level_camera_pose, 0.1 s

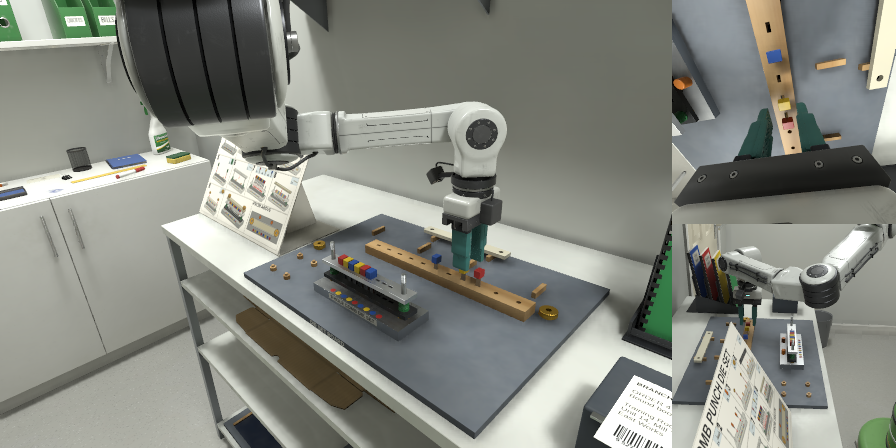R 206 363 649, 0 100 0, 76 0 65, 34. Base. Camera 443, -3 40 92, 100 7 0
R552591412500600500576500565034 B500500500

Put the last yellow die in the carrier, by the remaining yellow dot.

R551594412500600500576500565034
